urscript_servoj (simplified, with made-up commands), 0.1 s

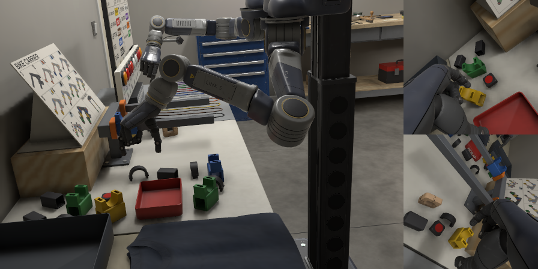R joints 69 85 -81 77 118 -80 -89, 502 -325 201, 26 0 -97, 0 100 0, 39, tips 15 10 124, 15 84 126, 6 44 74, -10 40 66, -22 39 59. L joints 74 62 -73 106 52 -77 21, 496 331 163, 0 0 -100, -100 0 0, 51, tips 15 -2 125, 15 -92 126, 6 -44 74, -10 -40 66, -21 -39 60. Torso joints 576. Base. Camera 353 1363 560, -2 -94 -34, -100 5 -8
right: servoj([1.2040, 1.4778, -1.4176, 1.3466, 2.0624, -1.3886, -1.5452])
right: rq_move(152)
right: set_thumb([0.015, 0.010, 0.124])
right: set_index([0.015, 0.084, 0.126])
right: set_middle([0.006, 0.044, 0.074])
right: set_ring([-0.010, 0.040, 0.066])
right: set_little([-0.022, 0.039, 0.059])
left: servoj([1.2982, 1.0860, -1.2775, 1.8478, 0.9069, -1.3490, 0.3726])
left: rq_move(120)
left: set_thumb([0.015, -0.002, 0.125])
left: set_index([0.015, -0.092, 0.126])
left: set_middle([0.006, -0.044, 0.074])
left: set_ring([-0.010, -0.040, 0.066])
left: set_little([-0.021, -0.039, 0.060])
set_torso([0.576])
set_base([0.000, 0.000, 0.0000])

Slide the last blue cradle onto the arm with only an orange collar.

right: servoj([1.2042, 1.4769, -1.4182, 1.3469, 2.0618, -1.3879, -1.5454])
right: rq_move(151)
right: set_middle([0.006, 0.044, 0.073])
right: set_little([-0.021, 0.039, 0.059])
left: servoj([1.3105, 1.0815, -1.2809, 1.8517, 0.9234, -1.3414, 0.3403])
left: rq_move(132)
left: set_thumb([0.015, -0.006, 0.125])
left: set_index([0.015, -0.088, 0.126])
set_base([0.000, 0.000, -0.0003])
